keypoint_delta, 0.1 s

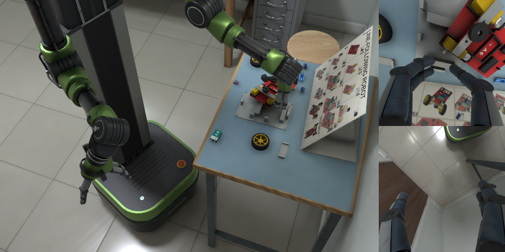R -304 1078 595, 0 100 0, 82 0 58, 126, tips 0 -75 146, 12 74 147, -12 74 147. L 288 1182 998, 1 100 -1, 24 1 97, 27, tips 0 23 145, 12 -21 146, -12 -22 147. Base. Camera 2059, -4 80 60, 100 5 0

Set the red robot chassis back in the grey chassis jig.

R500500500t500500500i500500500m500500500 L500499500477499506519500496t500500500i500500500m500500500
